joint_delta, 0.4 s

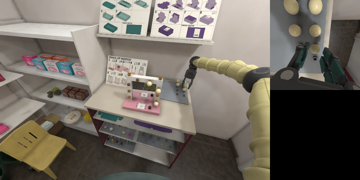R joints 102 34 52 51 122 77 39, 958 -436 85, -8 5 -100, -51 -86 0, 43. Torso joints 676. Base. Camera 136 3 676, 78 4 -63, 5 -100 0

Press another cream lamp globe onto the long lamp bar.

R493500499503496489503500 B500500500
